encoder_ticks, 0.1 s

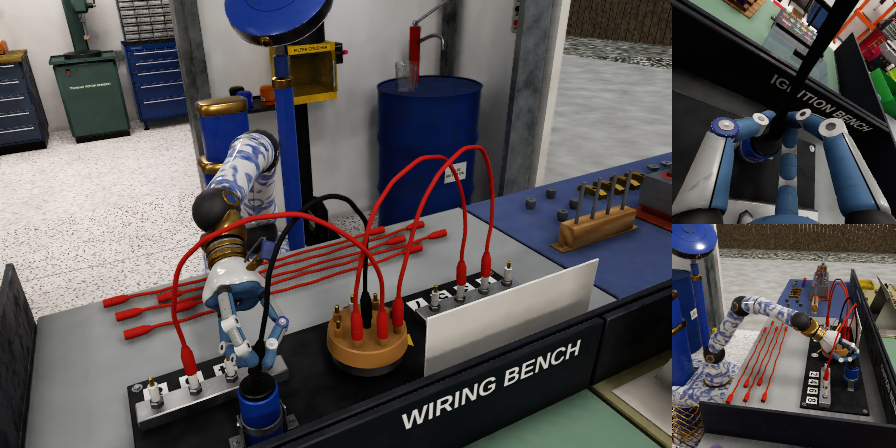R joints 0 27 -32 71 54 33 40, 747 -189 145, 87 -8 -48, -7 -100 4, 7, tips 0 -18 146, 10 1 143, 2 6 138. Torso joints 267. Base. Camera 1258 -283 592, -82 36 -45, 42 91 -4
2043,2357,1688,2852,2664,2429,2504,7,0,-18,146,10,1,143,2,6,138,267,0,0,2048

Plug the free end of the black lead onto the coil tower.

2070,2374,1699,2836,2687,2466,2523,21,0,12,127,-21,-12,117,17,-10,122,266,0,0,2048
